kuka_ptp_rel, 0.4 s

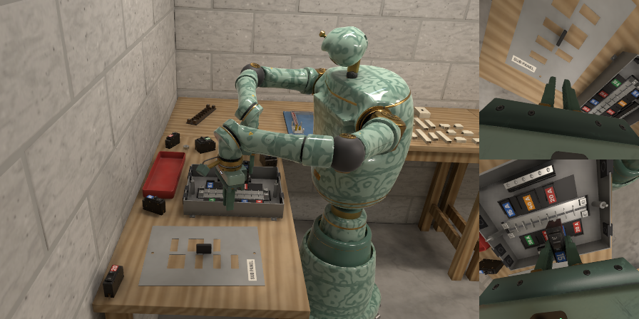R joints 109 -3 -99 78 -109 100 -25, 457 82 990, 0 -1 -100, -96 27 0, 23. L joints 112 46 -103 82 133 -107 77, 561 308 1013, 1 1 -100, 15 -99 -1, 15. Torso joints 301. Base. Camera 759 1235 1661, -21 -86 -47, -98 21 4

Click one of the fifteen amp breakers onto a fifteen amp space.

R: PTP_REL {A1 -6.00, A2 -2.03, A3 -3.02, A4 -2.11, A5 -2.37, A6 -5.31, A7 0.32}
R: GRIP(0.0)
L: PTP_REL {A1 0.02, A2 0.10, A3 0.01, A4 0.12, A5 -0.02, A6 0.02, A7 0.01}
